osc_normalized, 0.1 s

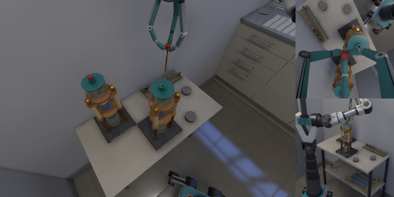R 428 -366 544, 1 -1 -100, 0 100 -1, 13, tips 0 -14 198, 11 6 198, -11 6 198. Base. Camera 314 19 835, 26 -50 -83, -91 -41 -4

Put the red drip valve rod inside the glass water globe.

[-0.002, 0.045, 0.008, 0.000, 0.000, 0.000, 1.00, 0.000, 0.000, 0.000, 0.000, 0.000, 0.000, 0.000, 0.000, 0.000, 0.000, 0.000, 0.000]
